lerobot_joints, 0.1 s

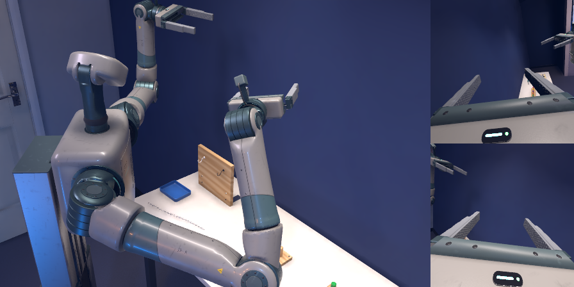R joints 76 25 -22 124 -102 70 10, 534 2 779, 38 92 -7, 91 -36 21, 128. L joints 23 76 64 107 -66 90 -6, 356 545 825, 86 -50 -7, -51 -85 -15, 128. Torso joints 859. Camera 333 -1094 1237, 4 87 -49, 100 -4 1
{"right_j1.pos": 75.9, "right_j2.pos": 24.7, "right_j3.pos": -22.0, "right_j4.pos": 123.8, "right_j5.pos": -101.9, "right_j6.pos": 69.6, "right_j7.pos": 10.0, "right_grip.pos": 100, "left_j1.pos": 23.0, "left_j2.pos": 75.6, "left_j3.pos": 63.9, "left_j4.pos": 106.8, "left_j5.pos": -66.0, "left_j6.pos": 90.4, "left_j7.pos": -6.4, "left_grip.pos": 100, "t1.pos": 859.2}

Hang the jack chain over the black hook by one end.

{"right_j1.pos": 75.9, "right_j2.pos": 24.6, "right_j3.pos": -22.0, "right_j4.pos": 123.7, "right_j5.pos": -101.9, "right_j6.pos": 69.6, "right_j7.pos": 10.0, "right_grip.pos": 100, "left_j1.pos": 22.9, "left_j2.pos": 75.2, "left_j3.pos": 64.2, "left_j4.pos": 107.4, "left_j5.pos": -66.1, "left_j6.pos": 91.0, "left_j7.pos": -6.0, "left_grip.pos": 100, "t1.pos": 859.2}
